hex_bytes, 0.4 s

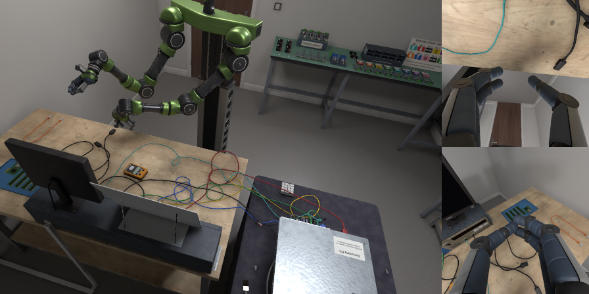R -716 812 1160, -65 50 -57, -66 0 75, 0, tips 0 -4 144, 12 5 146, -12 4 146. L -496 1077 1215, 7 95 30, -97 0 23, 41, tips 0 30 145, 12 -29 146, -12 -28 147. Base. Camera 2107, 6 70 71, 100 -8 0

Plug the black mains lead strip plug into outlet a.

7FF80A809800800800FFF80080080080080080080080080080280A804800800800ABB80080080080080080080080080099336473F
